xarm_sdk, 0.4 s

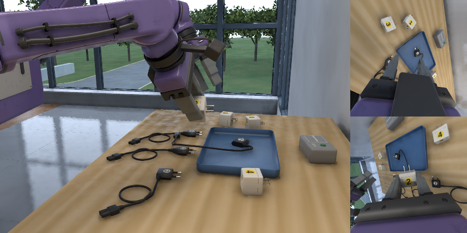R 580 -113 148, 34 52 -78, -6 -82 -57, 39. L 608 144 144, 47 -16 -87, 56 -71 43, 52. Camera 603 -741 302, -10 96 -27, 100 10 -2
right.set_servo_cartesian([580.4, -112.8, 147.6, -143.7, -14.5, -14.5])
right.set_gripper_position(353)
left.set_servo_cartesian([608.3, 143.9, 144.4, 153.7, -14.0, 45.4])
left.set_gripper_position(474)

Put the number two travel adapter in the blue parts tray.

right.set_servo_cartesian([580.9, -113.5, 147.3, -143.7, -14.5, -14.5])
right.set_gripper_position(262)
left.set_servo_cartesian([604.0, 149.8, 147.2, 154.1, -13.8, 45.3])
